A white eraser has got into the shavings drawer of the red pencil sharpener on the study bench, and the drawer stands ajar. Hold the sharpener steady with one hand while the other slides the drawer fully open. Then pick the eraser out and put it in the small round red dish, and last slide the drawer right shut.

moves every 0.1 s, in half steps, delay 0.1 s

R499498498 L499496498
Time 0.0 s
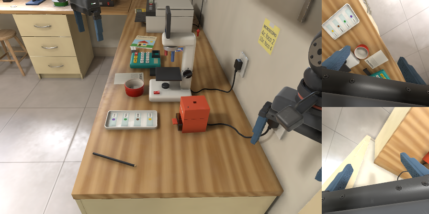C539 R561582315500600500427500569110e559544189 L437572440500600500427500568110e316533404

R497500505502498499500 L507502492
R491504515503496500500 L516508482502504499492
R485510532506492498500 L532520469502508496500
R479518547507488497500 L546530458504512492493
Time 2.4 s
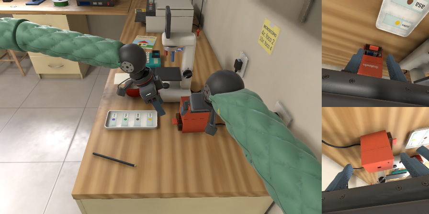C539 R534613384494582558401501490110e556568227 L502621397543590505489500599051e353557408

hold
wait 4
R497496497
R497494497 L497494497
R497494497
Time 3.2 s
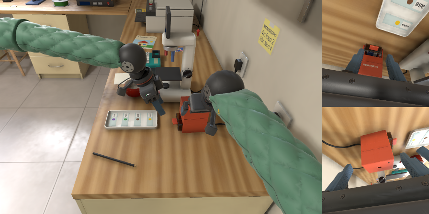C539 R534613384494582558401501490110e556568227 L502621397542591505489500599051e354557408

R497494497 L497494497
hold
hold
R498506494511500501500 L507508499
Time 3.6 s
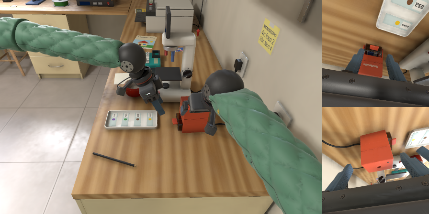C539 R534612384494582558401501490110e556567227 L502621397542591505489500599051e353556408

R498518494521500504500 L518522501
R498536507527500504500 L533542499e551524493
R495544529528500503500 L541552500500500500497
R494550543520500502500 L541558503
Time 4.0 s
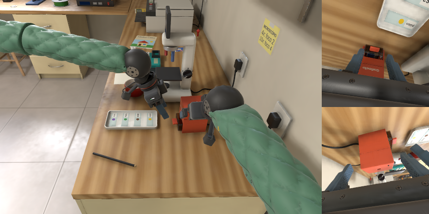C539 R533619386493571570401500490110e556576222 L508628397542591505489500599051e360560407

R493546546 L531556503
R493532539 L521540501
R493520526 L510526500
R496506511 L504508499
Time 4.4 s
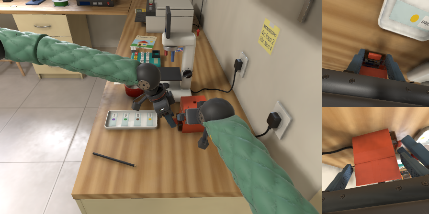C539 R533627394492568573401500490110e554582228 L514638398542591504489500599048e365565406

R495502504 L502504499
hold
hold
R500498497500500500470 L499496498500502500473
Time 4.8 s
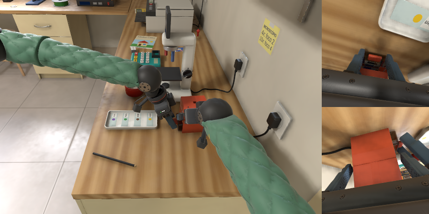C539 R532628395492568573401500490110e553582229 L514639398542591505489500599048e366566406

L499496498
R499496498 L499496498500500500500
hold
hold
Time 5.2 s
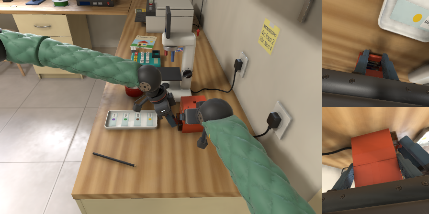C539 R533628395492568573401500489090e553582229 L514639398542591504490500599029e366566406

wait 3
L488496497
L473496496e491500502
L455496495
L444498494
L443498492
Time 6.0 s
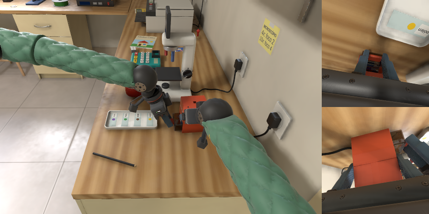C539 R532628395492568573401500490090e553582229 L508639398542591504490500599029e358564407

L445498493
L457498494
L471498495
L485498497
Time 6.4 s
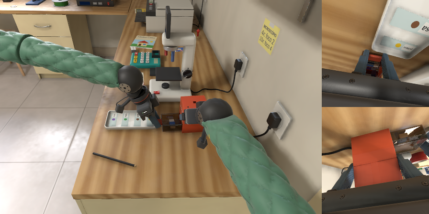C539 R532628395492568573401500490090e553582229 L498639396542590505490500599029e350565408

L492498496500500500511
hold
hold
R500496497 L499496498
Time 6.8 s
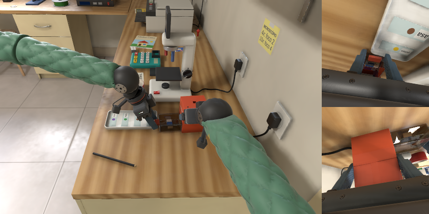C539 R532628395492568573401500489090e553582229 L496639396543590504490500599040e349565408

hold
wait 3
L503496497
hold
hold
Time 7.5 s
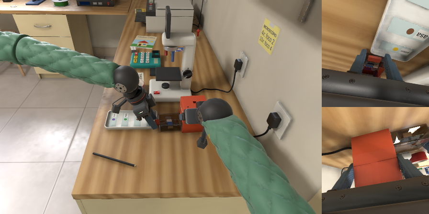C539 R532628395492568573401500489090e553582229 L497639396542590504490500599040e349565408

hold
L497480497
Re494510512 L495462497501504502500e507484499
L496452498509528505500
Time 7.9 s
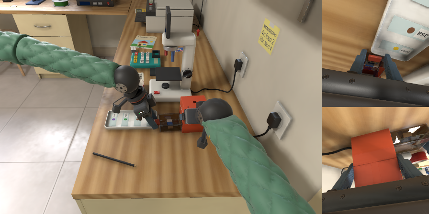C539 R532628395492568573401500489090e553582229 L496637396542590504490500600040e349563408

L499454498517556509500
L507464497523572512500
L516470500526580513497e546484494
L522482498526580513500e555488492
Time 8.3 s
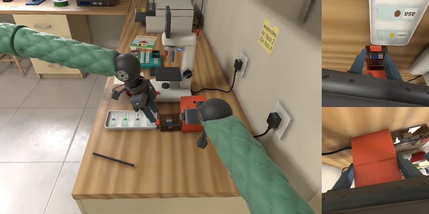C539 R532628395492568573401500490090e553582229 L497629396537593500530488595040e353557408

L524490501526580513500e564496490
L526494500526582513495e565500489
L526500500526582513494e564500487
L526506500526578513500e570504485
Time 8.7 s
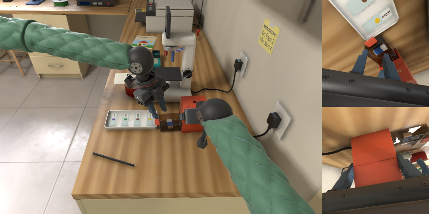C539 R532628395492568573401500490090e553582229 L502628397527596498578479559031e363555406

L526510500524572511500e567508485
L521512501517554509500e556512486
L516514500509534505500e542516489
L507506499505518503500
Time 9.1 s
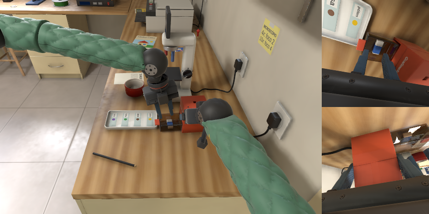C539 R532628395492568573401500489090e553582229 L507631397519598501597481516031e372555404

L502500499503506500500
hold
hold
hold
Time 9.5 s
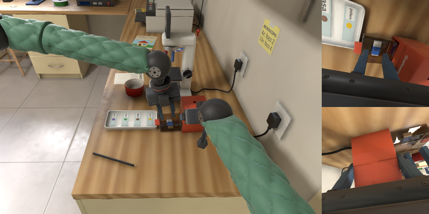C539 R533628395492568573401500489090e553582229 L508631397519598502598481510031e373555404

hold
L497496500
L496496501
hold
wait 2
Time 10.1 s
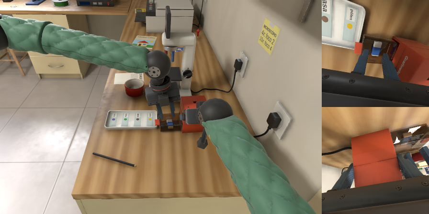C539 R533628395492568573401500490090e553582229 L508631398519598502598481511031e372555404

L502508499
L504520499
L506530501501502502500
L506532501
L504528499500500500500
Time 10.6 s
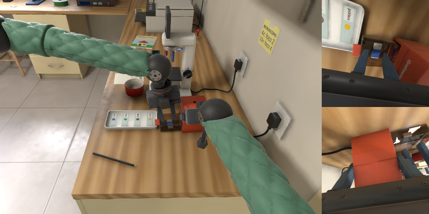C539 R533628395492568573401500489090e553582229 L509636398518598502598482510031e374558404

L503520497
L502510499e519514495
hold
L502502499
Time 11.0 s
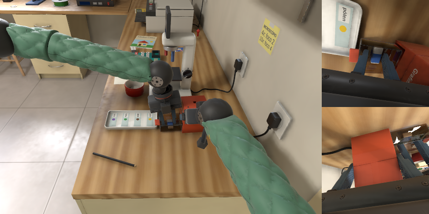C539 R532628395492568573401500489090e553582229 L510640398518598502598482510031e375559403

hold
L499502498500500500468
L499502498
hold
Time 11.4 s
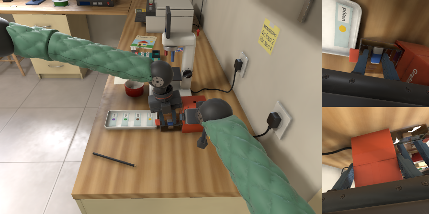C539 R533628395492568573401500489090e553582229 L510640398518598502598482510031e376559403

hold
hold
hold
L499506498500500500500
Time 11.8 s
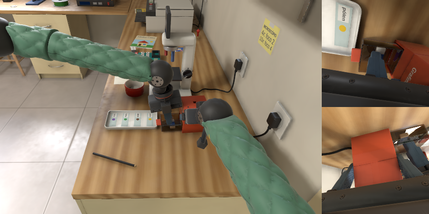C539 R532628395492568573401500490090e553582229 L510640398518598502598482510000e375559403

hold
hold
hold
L493504498
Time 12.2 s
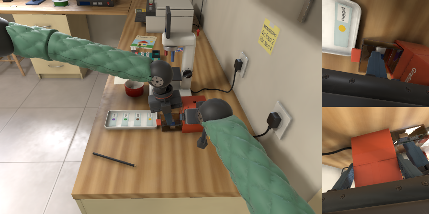C539 R533628395492568573401500490090e553582229 L510640398519598502598481510000e375559403

L490504498
L488504497
L488504497
L490498498
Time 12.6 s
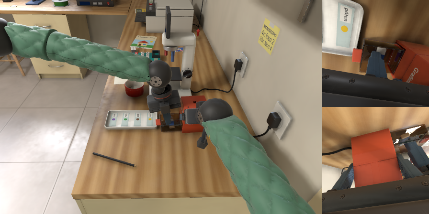C539 R533628395492568573401500490090e553582229 L509640398519598502598481510000e374559404

L493492498
L499482498500500500500
L502472499499500498516
L503472497
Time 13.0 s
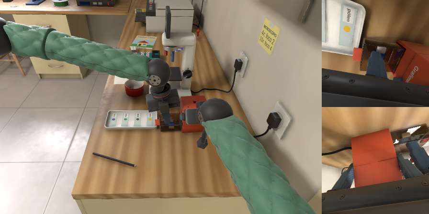C539 R533628395492568573401500489090e553582229 L508637398519598502598481510000e373558404

L503482497500500500531
L502492499
hold
hold
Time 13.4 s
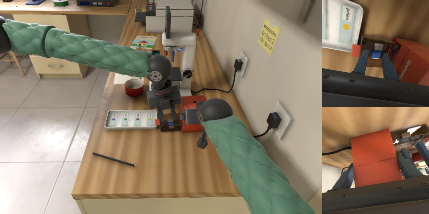C539 R533628395492568573401500490090e553582229 L509635398519598501598481510031e373558404

hold
L499496498
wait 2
L502510499502500499503
L503522497e521516494
L506526498
L506520498
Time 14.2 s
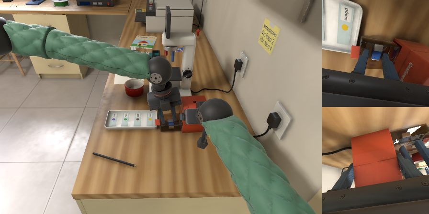C539 R533628395492568573401500490090e553582229 L510638398519598502598481510034e375558404

L502512499
hold
hold
hold
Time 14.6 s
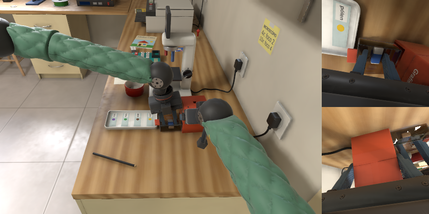C539 R532628395492568573401500489090e553582229 L510641398519598502598481510034e375560403

L499496498500500500466
hold
hold
hold
hold
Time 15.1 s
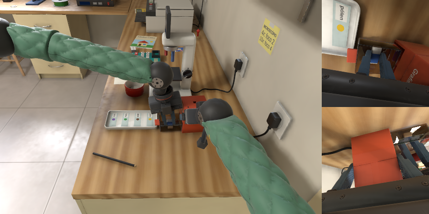C539 R533628395492568573401500489090e553582229 L510641398519598502598481510019e375560403

hold
L494482499
L490462498
L486434498
L480420503e491472502
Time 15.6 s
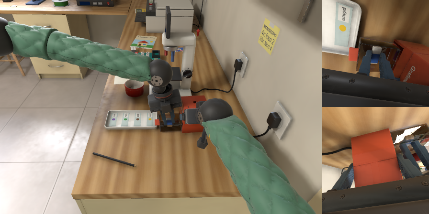C539 R533628395492568573401500489090e553582229 L509636398519598502598481510019e373557404

L464420529e474470506
L450438556e463484509
L442462577e455502511
R497496500 L440484589e456508509
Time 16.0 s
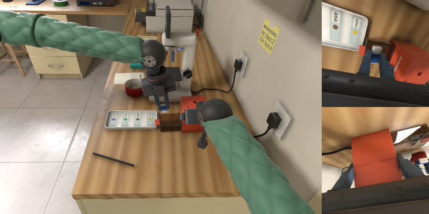C539 R533628395492568573401500489090e553582229 L502622406519598502598480510019e363551406

L440498592
L438498596
R499496498 L439496593e467520506
L440498592e473512504
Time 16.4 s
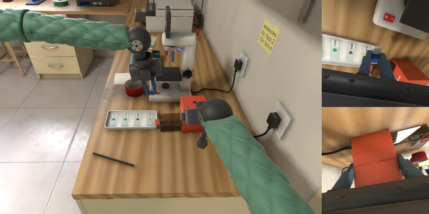C539 R533628395492568573401500490090e553582229 L489622425519598502598481510019e351553408

L440500594e477512503
L443506589e481520502
L445512585e488522502
L455516569
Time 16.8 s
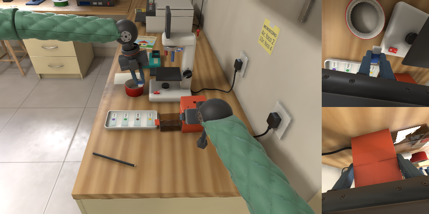C539 R532628395492568573401500490090e553582229 L477623444519598501598481510019e343554409

L466514553
L476510534
L488504514
hold
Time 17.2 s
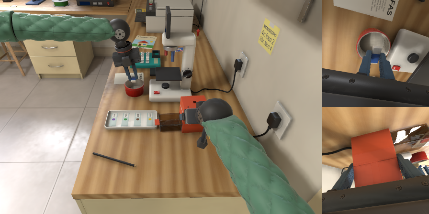C539 R532628395492568573401500490090e553583229 L470627455519598502598481510019e341557409

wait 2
R499496498
hold
L503496495
hold
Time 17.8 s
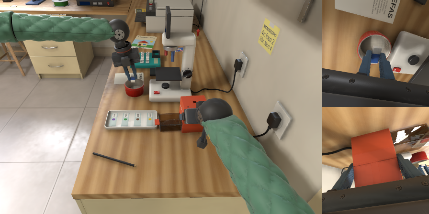C539 R532628395492568573401500490090e553583229 L470627455519598502598481510019e341557409

hold
hold
L502510496
L503528495
L505548496
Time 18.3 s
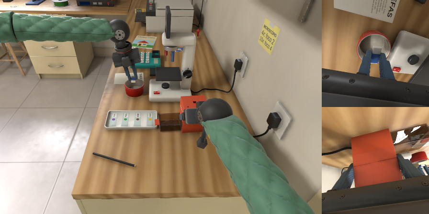C539 R532628395492568573401500490090e553583229 L471629454519598502598481510019e342558409

L506552498
L503548497
L503530497e530518499
Re494514512 L500514497e526510497
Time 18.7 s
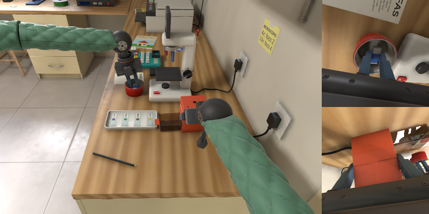C539 R532628395492568573401500489090e553583229 L472639454519598502598481510019e343562409

L500502497501502502500e523510497
hold
L499498498500500500510
hold
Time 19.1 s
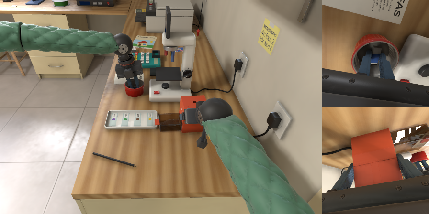C539 R532628395492568573401500490090e553583229 L472641454519598502598481509019e344562409

hold
hold
hold
hold
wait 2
